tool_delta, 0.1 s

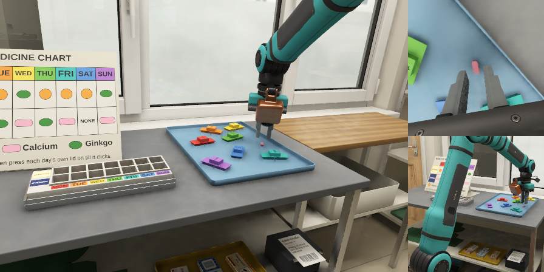R 198 288 852, 0 100 0, 99 0 -14, 22. Camera 331, 2 34 94, 100 -5 0

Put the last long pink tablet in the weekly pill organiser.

R500499509500500501500
